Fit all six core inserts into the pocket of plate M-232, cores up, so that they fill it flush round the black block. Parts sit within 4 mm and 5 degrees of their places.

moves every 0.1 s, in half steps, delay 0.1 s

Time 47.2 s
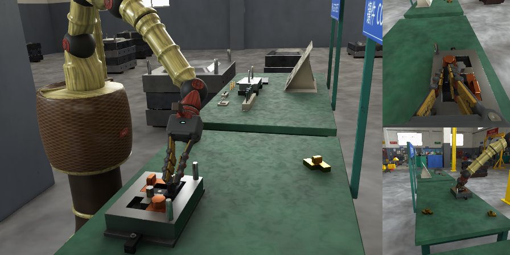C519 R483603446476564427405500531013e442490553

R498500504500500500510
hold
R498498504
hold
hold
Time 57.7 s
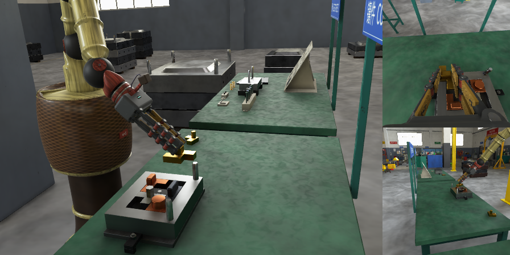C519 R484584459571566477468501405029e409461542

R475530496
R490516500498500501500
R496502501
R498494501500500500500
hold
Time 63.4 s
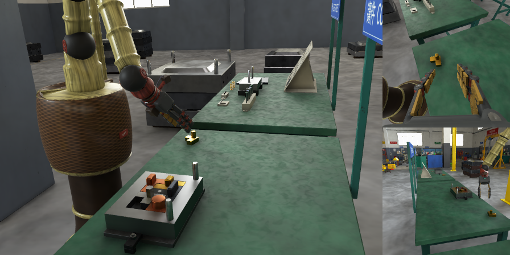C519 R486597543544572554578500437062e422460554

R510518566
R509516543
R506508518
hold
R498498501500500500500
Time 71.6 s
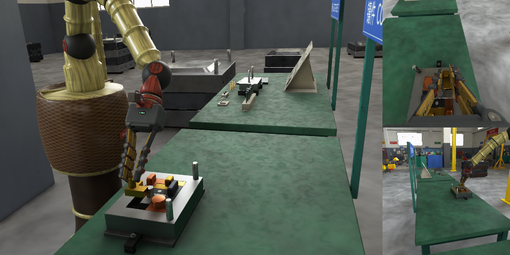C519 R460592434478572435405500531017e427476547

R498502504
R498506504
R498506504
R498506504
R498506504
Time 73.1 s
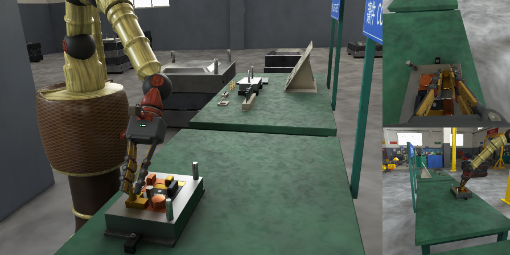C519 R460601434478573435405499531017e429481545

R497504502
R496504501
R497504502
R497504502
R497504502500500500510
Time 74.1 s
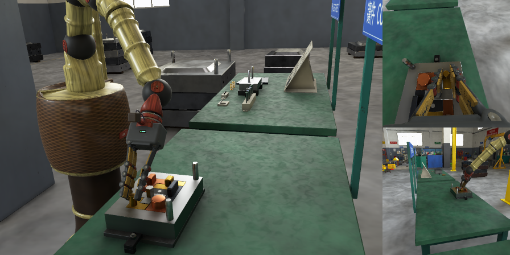C519 R459604434478573435405500532023e429484544

hold
hold
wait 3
R501496504
hold
hold
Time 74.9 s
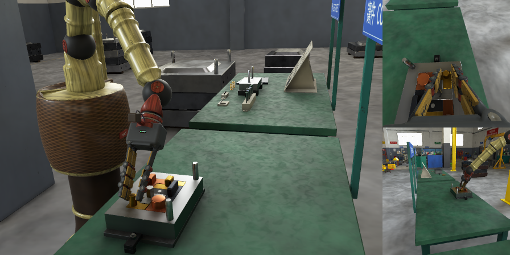C519 R459605434478573435405500532027e429484544

hold
R500482503
R501466504
R505448507
R506438513500500500540
R514430517500500500540
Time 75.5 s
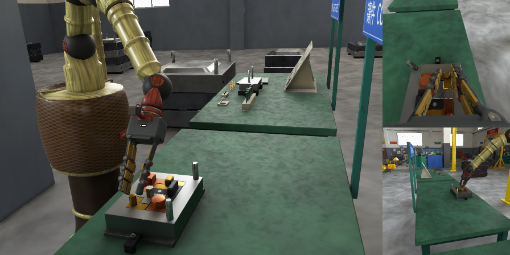C519 R460599435478573435405500531027e428480545

R523426523500500500540
R534428530500500500540
R537434535500500500540e511474526
R538444532500500500540e513482522
R532456531500500500540e513486518
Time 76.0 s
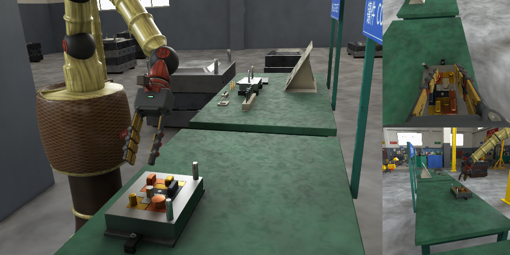C519 R467582441479572434405500531050e428469553

R523466523500500500540e513492511
R516480518
R509488509
hold
hold
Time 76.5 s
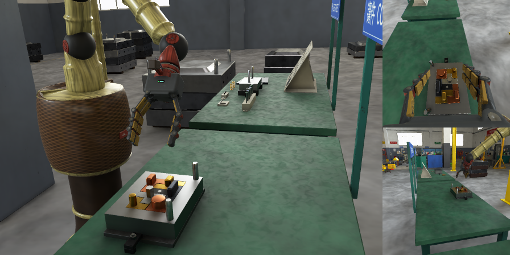C519 R473575446479572434405500531090e429465557

hold
R498496504
hold
hold
hold
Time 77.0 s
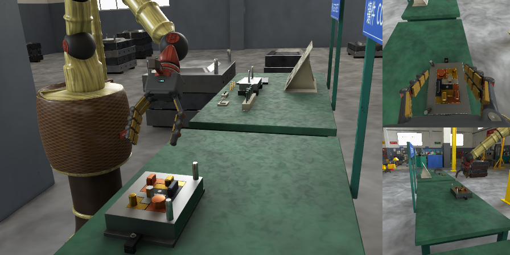C519 R473575446479572434405500531099e429465557

hold
hold
hold
hold
hold
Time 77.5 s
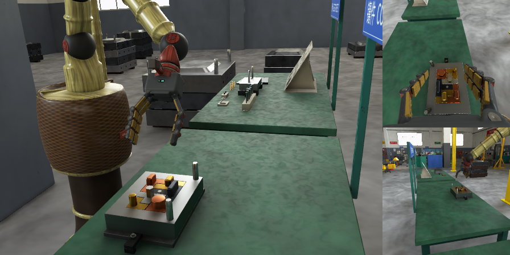C519 R473575446479572434405500531099e429465557

done
